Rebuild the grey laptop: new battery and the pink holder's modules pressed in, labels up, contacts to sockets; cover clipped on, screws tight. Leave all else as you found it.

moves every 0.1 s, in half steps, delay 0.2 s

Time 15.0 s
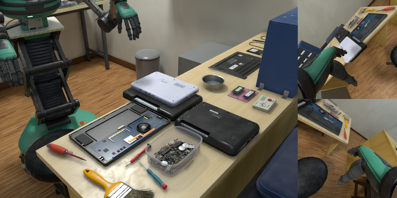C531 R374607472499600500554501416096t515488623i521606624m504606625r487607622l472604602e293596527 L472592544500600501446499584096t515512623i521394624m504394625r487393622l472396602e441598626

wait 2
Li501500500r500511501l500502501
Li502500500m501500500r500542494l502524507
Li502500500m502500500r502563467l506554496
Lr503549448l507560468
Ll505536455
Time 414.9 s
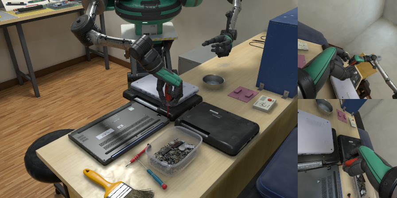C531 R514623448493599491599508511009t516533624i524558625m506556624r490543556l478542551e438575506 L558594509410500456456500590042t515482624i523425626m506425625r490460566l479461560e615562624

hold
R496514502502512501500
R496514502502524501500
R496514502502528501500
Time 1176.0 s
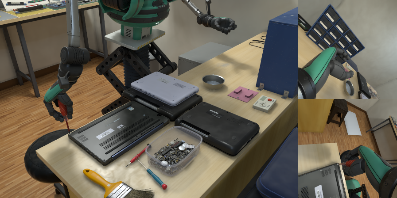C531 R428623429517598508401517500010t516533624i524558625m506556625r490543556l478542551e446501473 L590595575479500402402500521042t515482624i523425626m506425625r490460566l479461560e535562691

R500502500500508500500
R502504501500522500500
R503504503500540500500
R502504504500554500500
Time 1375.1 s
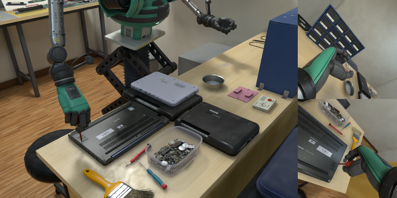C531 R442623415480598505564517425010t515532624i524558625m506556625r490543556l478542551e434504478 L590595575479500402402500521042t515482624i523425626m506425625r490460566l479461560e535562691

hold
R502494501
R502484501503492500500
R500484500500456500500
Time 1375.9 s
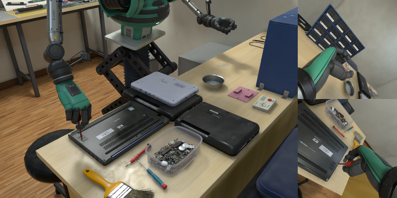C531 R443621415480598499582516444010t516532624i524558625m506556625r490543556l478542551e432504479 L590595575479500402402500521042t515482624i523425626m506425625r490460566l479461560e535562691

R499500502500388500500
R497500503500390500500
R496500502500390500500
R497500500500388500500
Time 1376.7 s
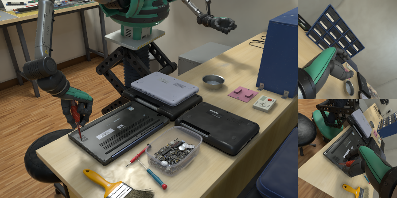C531 R442621416502598480551516585010t516532624i524558625m506556625r490543556l478542551e432520468 L590594575479500402402500521042t515482624i523425626m506425625r490460566l479461560e535562691

R498500499498390499500
R497500497497388500500
R498500496497388500500
R500498497497388500500
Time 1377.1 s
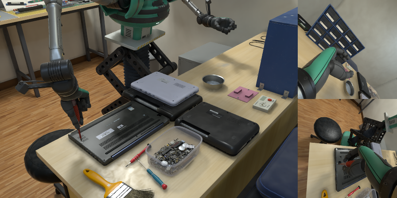C531 R442621416517598487474517595010t516532624i524558625m506556625r490543556l478542551e434523466 L590594575479500402402500521042t515482624i523425626m506425625r490460566l479461560e535562691

R500498497497388500500
R500498497497390500500
R500500497498390499500
R501500496498390499500
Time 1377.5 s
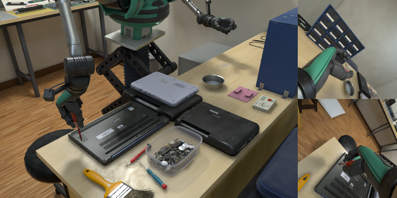C531 R441621415522598503413518545010t516532624i524558625m506556625r490543556l478542551e435517468 L590594575479500402402500521042t515482624i523425626m506425625r490460566l479461560e535562691

R503500497498390499500
R504500498497390497500
R503500500497396497500
R503500500498434499500
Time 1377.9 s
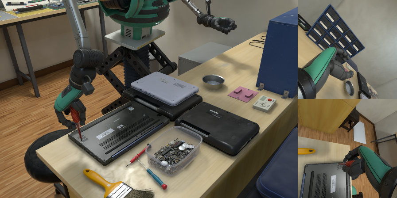C531 R441621415514597518407519468010t516532624i524558625m506556625r490543556l478542551e435510472 L590594575479500402402500521042t515482624i523425626m506425625r490460566l479461560e535562691

hold
hold
hold
R498504499
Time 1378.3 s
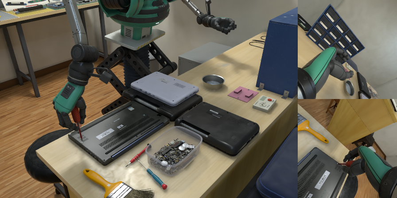C531 R441621415504597522434519427010t516532624i524558625m506556625r490543556l478542551e434506476 L590594575479500402402500521042t515482624i523425626m506425625r490460566l479461560e535562691

R498508499500500500500
R498508499
R498506499
R500504500
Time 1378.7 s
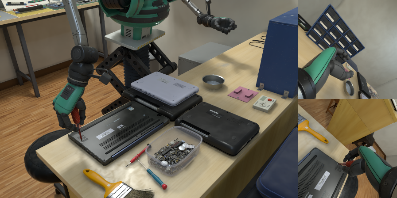C531 R441622415504597522434519427010t516532624i524558625m506556625r490543556l478542551e434506475 L590595575479500402402500521042t515482624i523425626m506425625r490460566l479461560e535562691

hold
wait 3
R502500501
hold
hold
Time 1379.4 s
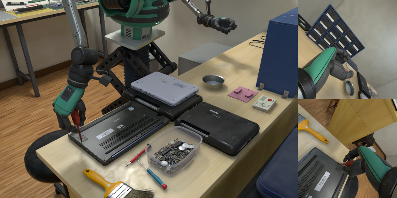C531 R441623415504597522434519428010t516532624i524558625m506556625r490543556l478542551e434507475 L590595575479500402402500521042t515482624i523425626m506425625r490460566l479461560e535562691

hold
R500502500500508500500
R499504502500524500500
R499504502500540500500t504516495i498491496m500496498
R499504502500554500500
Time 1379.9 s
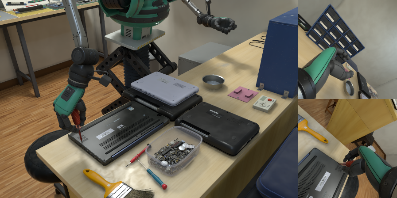C531 R441623415505598522431519430010t516532624i524558625m506556625r490543556l478542551e434507475 L590594575479500402402500521042t515482624i523425626m506425625r490460566l479461560e535562691

R497504503502570501500
R497504503503582500500
R497504503503588500500
R499504504502588501500
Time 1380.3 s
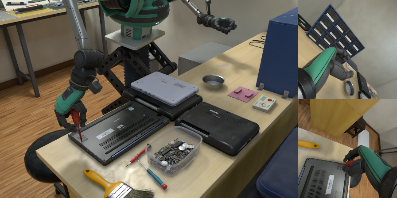C531 R441623415513598517408519466010t516532624i524558625m506556625r490543556l478542551e435510472 L590595575479500402402500521042t515482624i523425626m506425625r490460566l479461560e535562691

R499504504502580501500
R500504503502566501500
R500504503500546500500
R500504500500522500500
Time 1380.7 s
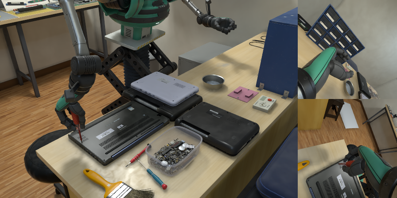C531 R441623416521598507405519523010t516532624i524558625m506556624r490543556l478542551e435516469 L590595575479500402402500521042t515482624i523425626m506425625r490460566l479461560e535562691

Rt502516495i499491497
hold
R500504500
R499504502500510500500
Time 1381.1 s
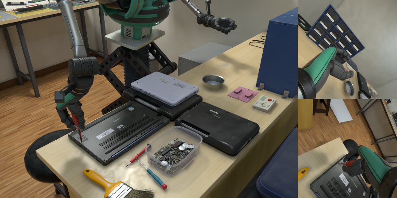C531 R441623416521598504409519537010t516532624i525558625m506556624r490543556l478542551e435518468 L590595575479500402402500521042t515482624i523425626m506425625r490460566l479461560e535562691

R499504502500524500500
R499504502500540500500
R499504502502554501500
R499506502503570500500
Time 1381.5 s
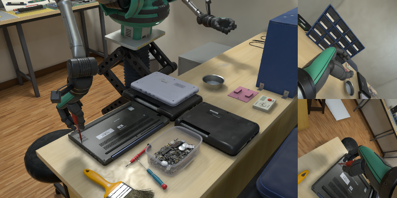C531 R441623416522598501414519547010t516532624i525558625m506556624r490543556l478542551e435518467 L590595575479500402402500521042t515482624i523425626m506425625r490460566l479461560e535562691

R499506502503582500500
R500504503500588500500
R500504503502588501500
R500504503502580501500
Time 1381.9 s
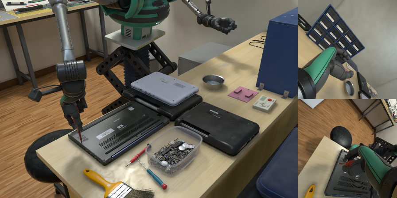C531 R442623416520598490449519584010t516532624i525558625m506556624r490543556l478542551e434522466 L590595575479500402402500521042t515482624i523425626m506425625r490460566l479461560e535562691

R499506502503568500500
R499506502501546498500
R499504502500522500500
hold
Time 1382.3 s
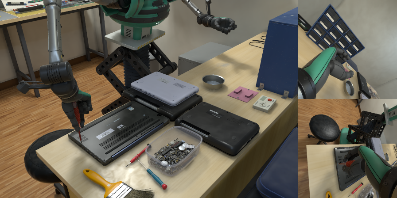C531 R442623416512598482499518598010t516532624i525558625m506556624r490543556l478542551e433523466 L590595575479500402402500521042t515482624i523425626m506425625r490460566l479461560e535562691

hold
R498506499502502501500
R500504500502516501500
R500504500502532501500
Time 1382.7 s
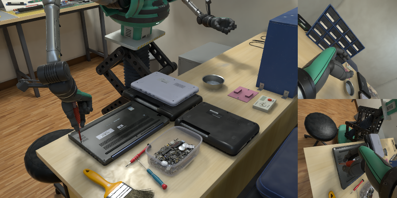C531 R442623416511597481504519598010t516532624i525558625m506556624r490543556l478542551e433523467 L590595575479500402402500521042t515482624i523425626m506425625r490460566l479461560e535562691

R502506501500548500500
R502504501500562500500
R502504501502576501500
R503506500503586500500
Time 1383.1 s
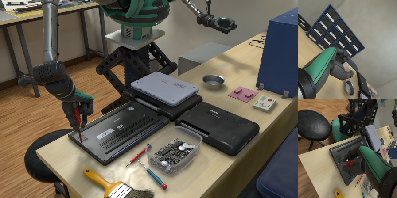C531 R442623416505597478530519594010t516532624i525558625m506556624r490543556l478542551e432522467 L590595575479500402402500521042t515482624i523425626m506425625r490460566l479461560e535562691

R503504500501588498500
R503504500500586500500
R502506501502574501500
R500504500503558500500
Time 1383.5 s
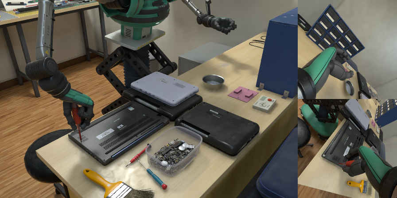C531 R442623416492597479578519560010t516532624i525558625m506556624r490543556l478542551e431518470 L590595575479500402402500521042t515482624i523425626m506425625r490460566l479461560e535562691

R500504500501534498500
hold
hold
R499506502500504500500
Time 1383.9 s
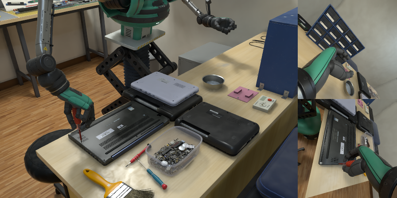C531 R442623416485597483593519530010t516532624i525558625m506556624r490543556l478542551e430514472 L590595575479500402402500521042t515482624i523425626m506425625r490460566l479461560e535562691

R500504500500516500500
R501504498502530501500
R500506497503548500500
R500506497501562498500
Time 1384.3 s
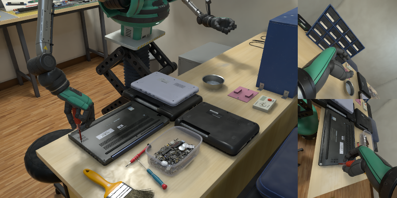C531 R442623416484597484596519523010t516532624i525558625m506556624r490543556l478542551e430514473 L590595575479500402402500521042t515482624i523425626m506425625r490460566l479461560e535562691

R501504496500576500500i497491497m500497499
R501504496502586501500
R501506496502590501500
R500506497500586500500
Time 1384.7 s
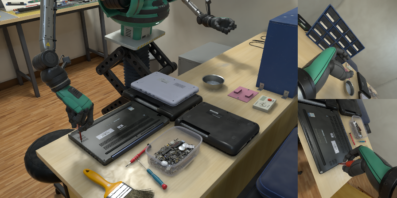C531 R442623415479597494595519476010t516532624i525558625m506556624r490543556l478542551e431510475 L590594575479500402402500521042t515482624i523425626m506425625r490460566l479461560e535562691

R498504499500574500500
R498504499500558500500
R500504500500534500500
hold
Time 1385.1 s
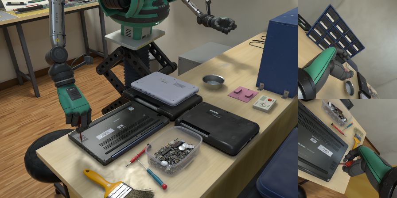C531 R442623415478597506567520429010t516532624i524558625m506556625r490543556l478542551e435504477 L590595575479500402402500521042t515482624i523425626m506425625r490460566l479461560e535562691

hold
R500494500
R500484500501492498500
R502484501498456499500
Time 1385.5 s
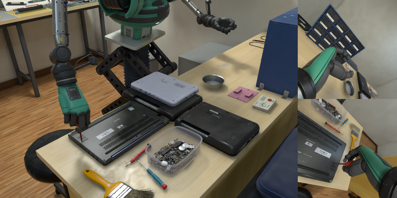C531 R442623415479597508560520422010t516532624i524558625m506556625r490543556l478542551e437503477 L590594575479500402402500521042t515482624i523425626m506425625r490460566l479461560e535562691

R500492503498414499500
R499498504498392499500
R496500505500390500500
R499500504500390500500
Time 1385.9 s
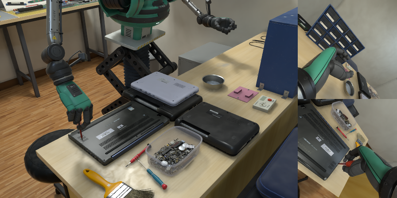C531 R443621415478597499586519453010t516532624i524558625m506556625r490543556l478542551e434504478 L590594575479500402402500521042t515482624i523425626m506425625r490460566l479461560e535562691

R499500504500388500500
R497498503500388500500
R496500502500388500500
R494500501500390500500
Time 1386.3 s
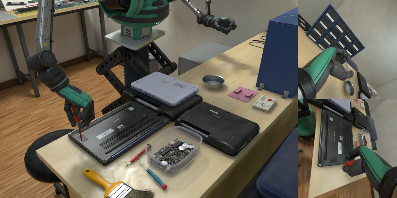C531 R443621415486597483593519531010t516532624i524558625m506556625r490543556l478542551e430512474 L590595575479500402402500521042t515482624i523425626m506425625r490460566l479461560e535562691

R494500501502390501500
R496500499500388503500
R496500499499388502500
R496500499499390502500
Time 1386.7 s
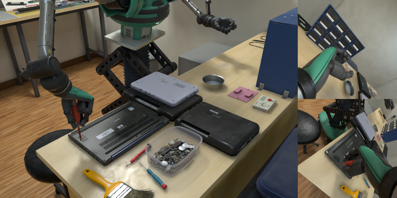C531 R442621416502598478542519589010t516532624i524558625m506556625r490543556l478542551e431519469 L590594575479500402402500521042t515482624i523425626m506425625r490460566l479461560e535562691

R496500499499390502500
R496500499499388502500
R497498497497388500500
R498498496496390502500
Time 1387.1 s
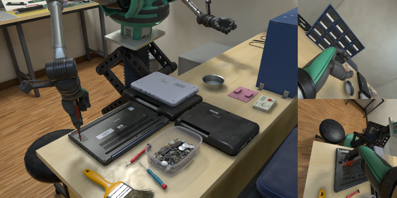C531 R441621416517598486464519591010t516532624i524558625m506556625r490543556l478542551e434521467 L590594575479500402402500521042t515482624i523425626m506425625r490460566l479461560e535562691

R498498496496390502500
R498500496497388500500
R498500496497388500500
R500500497497390500500
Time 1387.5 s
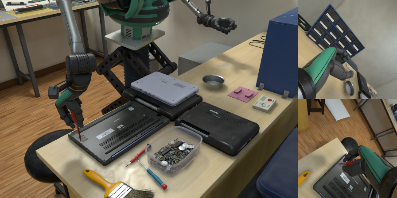C531 R441621415522598502409520536010t516532624i524558625m506556625r490543556l478542551e435516468 L590594575479500402402500521042t515482624i523425626m506425625r490460566l479461560e535562691

R503500497497390500500
R503500497496390499500
R501500498496398499500
R500500500497436500500
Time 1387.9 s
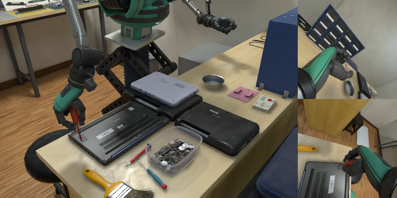C531 R441621415514598517411520458010t516532624i524558625m506556625r490543556l478542551e435509473 L590594575479500402402500521042t515482624i523425626m506425625r490460566l479461560e535562691

R500500500498476499500
hold
hold
R500504503
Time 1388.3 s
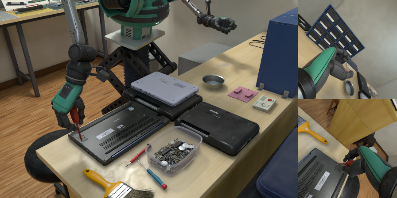C531 R441621415507598520435519427010t516532624i524558625m506556625r490543556l478542551e433505477 L590594575479500402402500521042t515482624i523425626m506425625r490460566l479461560e535562691

R499506504t501516495i498491497
R500506503
hold
R500502500
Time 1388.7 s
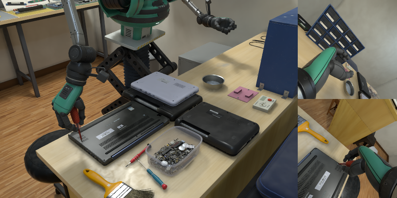C531 R441622415507598519434519427010t516532624i524558625m506556625r490543556l478542551e433505477 L590595575479500402402500521042t515482624i523425626m506425625r490460566l479461560e535562691

R499504502
hold
hold
hold
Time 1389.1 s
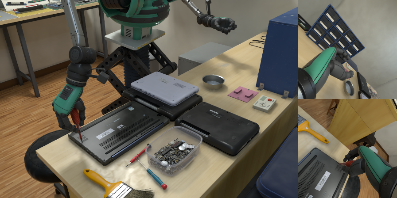C531 R441623415507598519434519427010t516532624i524559625m506556625r490543556l478542551e433506476 L590595575479500402402500521042t515482624i523425626m506425625r490460566l479461560e535562691

R498500499
hold
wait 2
R499500502500508500500
R500502503500522500500
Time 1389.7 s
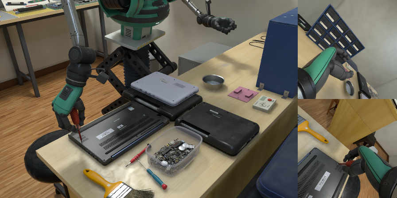C531 R440623415507598519434519427010t516532624i524559625m506556625r490543556l478542551e433506476 L590595575479500402402500521042t515482624i523425626m506425625r490460566l479461560e535562691

R500504503502540501500
R500504503502556501500
R499504504502570501500
R499504504502580501500
